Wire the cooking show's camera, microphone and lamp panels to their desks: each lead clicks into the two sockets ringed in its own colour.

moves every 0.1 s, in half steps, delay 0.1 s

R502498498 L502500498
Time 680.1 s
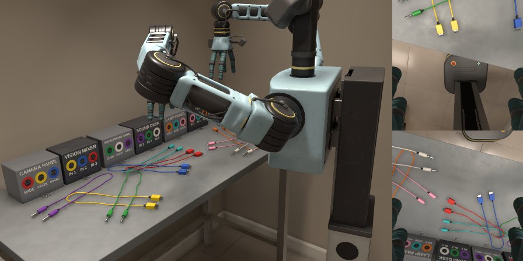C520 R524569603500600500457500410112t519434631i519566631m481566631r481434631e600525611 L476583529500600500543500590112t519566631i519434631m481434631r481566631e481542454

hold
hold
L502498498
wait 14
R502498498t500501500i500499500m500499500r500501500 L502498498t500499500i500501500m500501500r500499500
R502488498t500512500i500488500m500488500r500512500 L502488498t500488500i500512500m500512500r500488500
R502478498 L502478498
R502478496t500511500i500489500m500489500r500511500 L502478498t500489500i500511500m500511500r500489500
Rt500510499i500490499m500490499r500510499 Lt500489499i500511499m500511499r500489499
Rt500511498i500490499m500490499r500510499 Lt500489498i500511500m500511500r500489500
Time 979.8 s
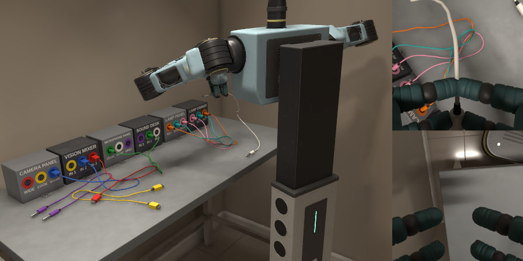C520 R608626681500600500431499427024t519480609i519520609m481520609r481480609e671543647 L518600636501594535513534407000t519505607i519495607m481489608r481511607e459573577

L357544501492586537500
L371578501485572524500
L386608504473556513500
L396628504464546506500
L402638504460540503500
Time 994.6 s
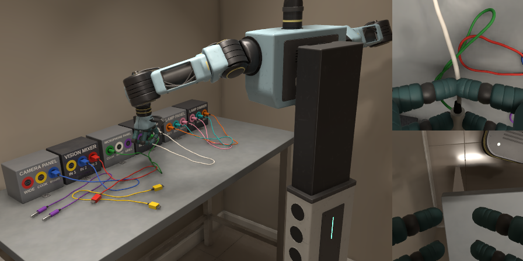C520 R619626671500600500431500427024t519480609i519520609m481520609r481480609e682543638 L446639598501600500449501414000t519504607i519494607m481490606r481511607e460564525

L442544519
L466538520
L484526514500504504500
L495514509
hold
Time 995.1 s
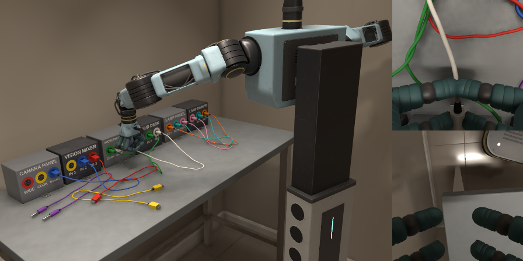C520 R619626672500600500431500427024t519480609i519520609m481520609r481480609e682543638 L433647601501600500436501423000t519504607i519494607m481490606r481511607e460568533

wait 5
L502498500
hold
hold
L498500500502500502500
L494504503502500504500
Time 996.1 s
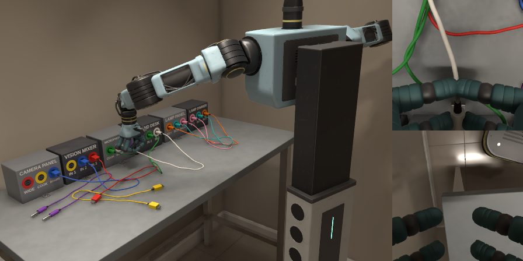C520 R619626671500600500431500427024t519480609i519520609m481520609r481480609e682543638 L433648601500600501436500424000t519504607i519494607m481490606r481511607e460569533

L487504508502502504500
L482504514502502504500
L476502519
L474500521
L474500521
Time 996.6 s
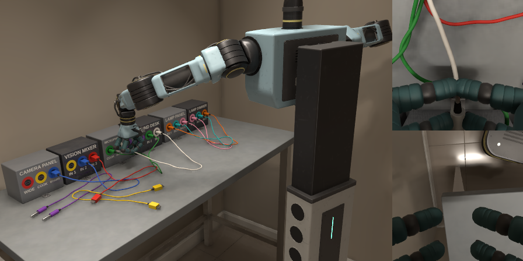C520 R619626671500600500431500427024t519480609i519520609m481520609r481480609e682543638 L430648604498600502435500424000t519504607i519494607m481490606r481511607e461570536

L474500521
L473498523
L473500525
L473500523
L476502521
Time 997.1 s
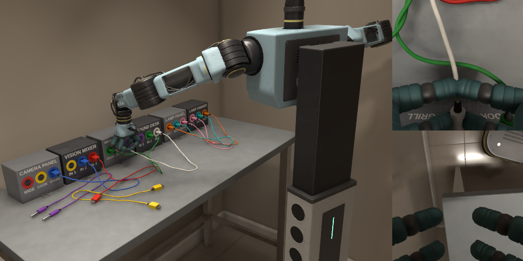C520 R620626671500600500431500427024t519480609i519520609m481520609r481480609e682543638 L425648607497600502435500424000t519504607i519494607m481490606r481511607e461571542

hold
L485502512
hold
L485502512
hold
hold
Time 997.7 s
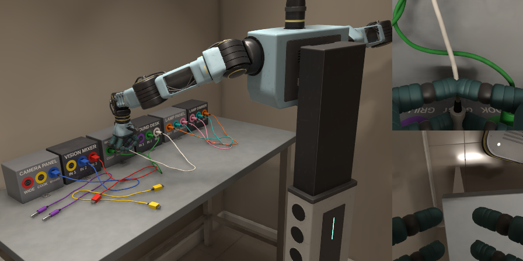C520 R620626671499600500431500427024t519480609i519520609m481520609r481480609e682543638 L424648608497600503435500424000t519504607i519494607m481490606r481511607e462572545

L497500504
L504498498t500487487m500520481
L504498498t500493492i500514486m500515487r500484487
Lt500505499i500499497m500502497r500497497
Lt500515502i500487502m500492502r500507502
L502498500500500500500t500516502i500484502m500490502r500509502
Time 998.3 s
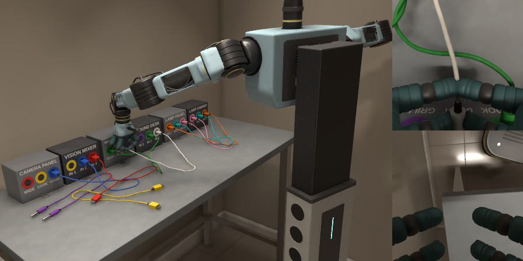C520 R619626671500600500431500427024t519480609i519520609m481520609r481480609e682543638 L424648608497600503435500424000t519505606i519494607m481489607r481512607e461571542

Lt500515503i500484503m500489503r500509503
Lt500506501i500492501m500494502r500507502
L503494494t500501501i500498501m500498501r500502501
L507484491t500498500i500501500
L514468484500500498500m500501500
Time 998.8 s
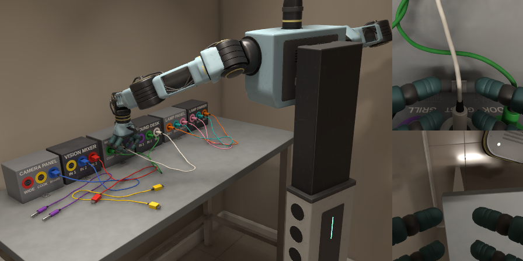C520 R619626672500600500431500427024t519480609i519520609m481520609r481480609e682543638 L424648609497600503435500424027t519522609i519478609m481479609r481522610e461571542

L524454479498498496500r500499500
L526446467498488496500
L527446457495472495500
L512456446497446494500
L495468440497420494500e495474456
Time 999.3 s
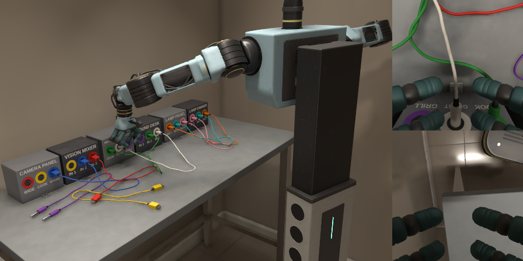C520 R619626671500600500431500427024t519480609i519520609m481520609r481480609e682543638 L428640604498600501439500421025t519520609i519479609m481480609r481520610e460567535

L479478438500398496500e497476458
L468486437500386498500e498478464
L462490438500380500500
L461492440500380500500
L463492442500386500500
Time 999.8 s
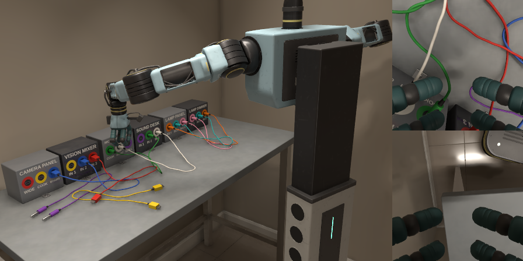C520 R619626671500600500431500427024t519480609i519520609m481520609r481480609e682543638 L425635592500600500502500400025t519520609i519479609m481480609r481520609e459562525

L467494445500394500500
L473494457500416500500
L482496470500440500500
L490496483500466500500
hold
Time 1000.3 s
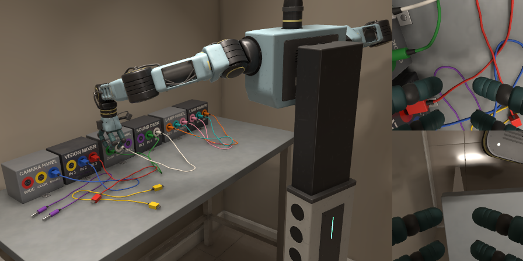C520 R619626671500600500431500427024t519480609i519520609m481520609r481480609e682543638 L418634582500600500565500424025t519520609i519479609m481480609r481520609e460560520

L500498496
hold
hold
B502503504
B508512516
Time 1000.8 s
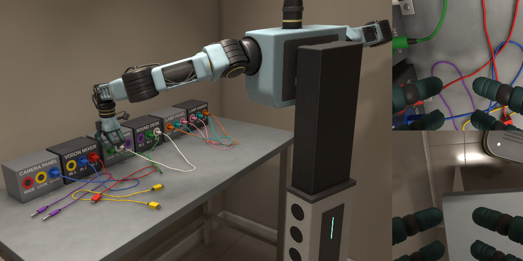C520 R619626671500600500431500427024t519480609i519520609m481520609r481480609e682543638 L417634581500600500570500429025t519520609i519479609m481480609r481520609e460560520

B517524533
L492506497500500498500 B525537548
L486510498 B530546559
B533550564
B532549564
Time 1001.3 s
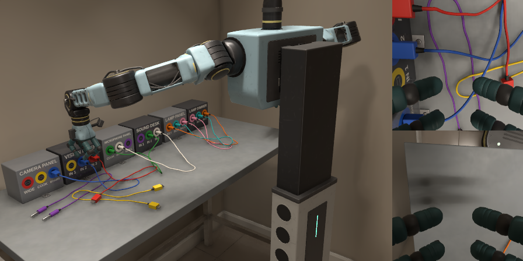C520 R581626675500600500443500418024t519480609i519520609m481520609r481480609e654544650 L395634556500600500580500440025t519520609i519479609m481480609r481520609e448560505

B529544558
B523535547
B516523531
B507510513
hold
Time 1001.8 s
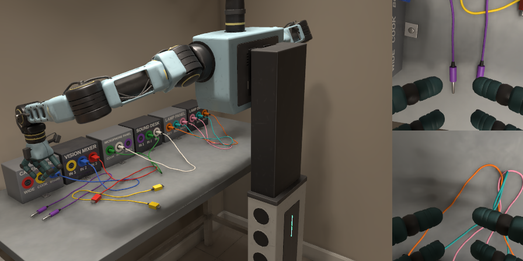C520 R538626672501600500458500409024t519480609i519520609m481520609r481480609e610543660 L374634523501600501589500454025t519520609i519479609m481480609r481520609e435559479

hold
hold
hold
hold
hold
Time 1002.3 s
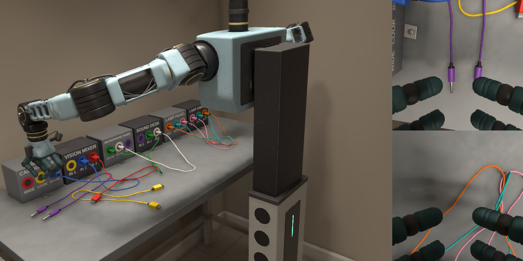C520 R539626673500600500458500409024t519480609i519520609m481520609r481480609e609543660 L376634525500600500589500454025t519520609i519479609m481480609r481520609e435560480

hold
hold
hold
hold
hold
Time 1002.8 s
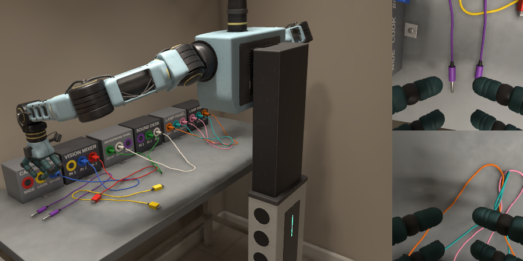C520 R539626673500600500458500409024t519480609i519520609m481520609r481480609e609543660 L376634524500600500589500454025t519520609i519479609m481480609r481520609e435560479

hold
L500516500
L498536500
L494570503
L490596503
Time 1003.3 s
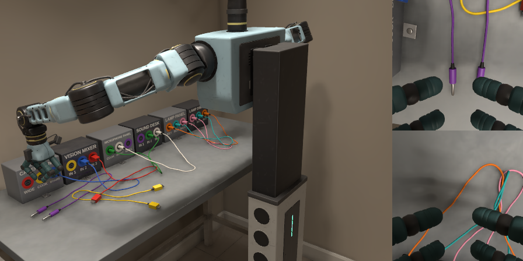C520 R539626673500600500458500409024t519480609i519520609m481520609r481480609e609543660 L375637525501600500589500454025t519520609i519479609m481480609r481520609e434561480

L490612503
L494612503500502502500
L498598500
L502580500t500495500i500505500m500505500r500495500
L502554500
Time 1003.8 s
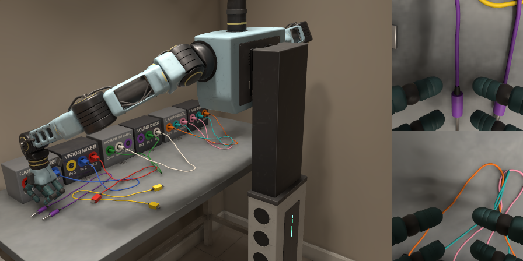C520 R539626673500600500458500409024t519480609i519520609m481520609r481480609e609543660 L373658525501600500588499453025t519520609i519480609m481480609r481520609e433571489

L502534500t500495500i500505500m500505500r500495500
Lt500495500i500505500m500505500r500495500
Lt500495500i500505500m500505500r500495500
L502504498t500495500i500505500m500505500r500495500
Lt500495500i500505500m500499500r500501500
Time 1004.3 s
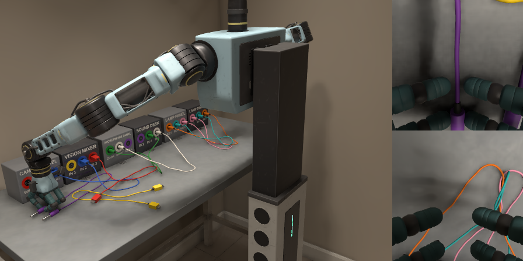C520 R539626673500600500458500409024t519480609i519520609m481520609r481480609e609543660 L373663525500600500588500453009t519512609i519487609m481487609r481513609e433574492

Lt500495500i500505500m500499500r500501500
Lt500495500i500505500
Lt500495500i500505500
Lt500495500i500505500
Lt500497497i500506496m500506497r500494497
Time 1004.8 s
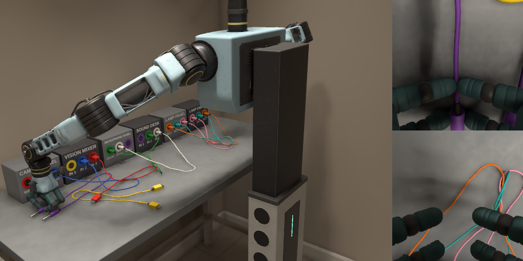C520 R539626673500600500458500409024t519480609i519520609m481520609r481480609e609543660 L373663525500600500588500453000t519507610i519491610m481486609r481514609e433574492

Lt500490491i500516487m500516488r500484488
Lt500485484i500523476m500523478r500477478
Lt500484484i500523475m500523477r500477477
Lt500486486
Lt500486487i500520477r500479479
L502496498
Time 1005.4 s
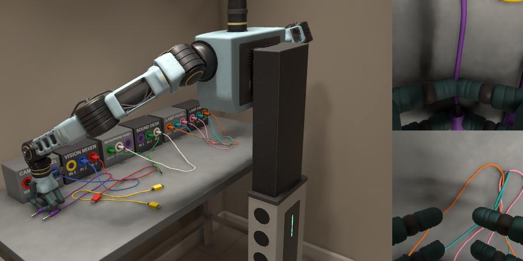C520 R539626673500600500458500409024t519480609i519520609m481520609r481480609e609543660 L373664525500600500588500453000t519504607i519494608m481489607r481511607e433574492

L502484498
L502464498
L502438500
L504412500500500500500
L506390497
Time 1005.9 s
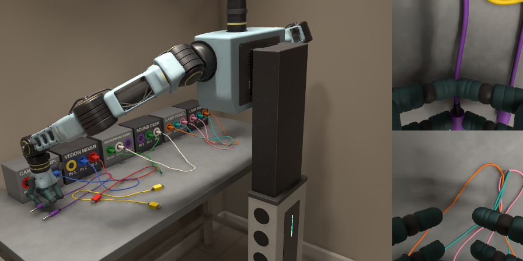C520 R539626673500600500458500409024t519480609i519520609m481520609r481480609e609543660 L373658525500600500588500453000t519504607i519494608m481489607r481511607e433572490

L512374497500506500500
L520360502500516498500
L533350510500532498500
L547340523500552498500
L558336533500568498500
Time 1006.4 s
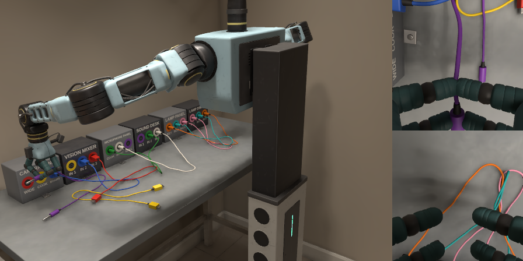C520 R539626673500600500458500409024t519480609i519520609m481520609r481480609e609543660 L376632526499600500583501444000t519504607i519494608m481489607r481511607e435561480

L565336541500576498500
L575354554500580498500
L585382570500582498500e493482507
L598420593500584498500e483496524
L608456616500586498500e471510546
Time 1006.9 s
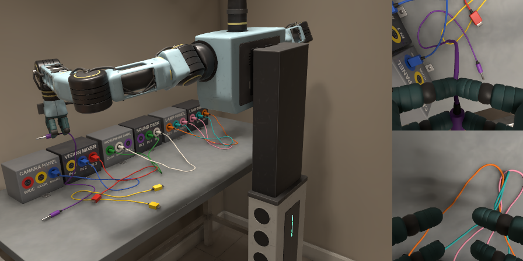C520 R539626673500600500458500409024t519480609i519520609m481520609r481480609e609543660 L390603537499600500543501410000t519504607i519494608m481489607r481511607e437553475

L616482631500586498500
L621494639500586498500
L619504639500582498500
L617518635500576498500
L608542626500566498500
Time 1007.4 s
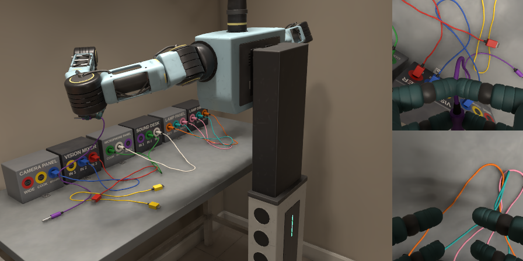C520 R539626673500600500458500409024t519480609i519520609m481520609r481480609e609543660 L413600563500600499486499401000t519504607i519494608m481489607r481511607e430557487

L598568613502554500500
L591592604502544500500
L584608599502536500500
L582616597502532498500
L580620595502530500500
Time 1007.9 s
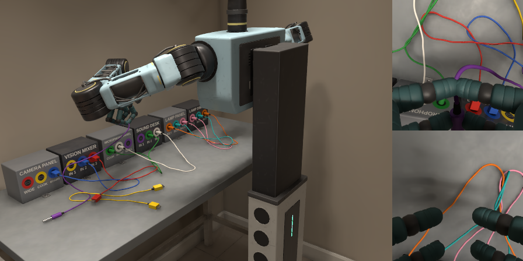C520 R539626673500600500458500409024t519480609i519520609m481520609r481480609e609543660 L432615586500600499453499412000t519504607i519494607m481489607r481511607e427568509

L573618592502530500500i500520478
L561614587504526500500
L537604578504522500500
L506594566
L484576548
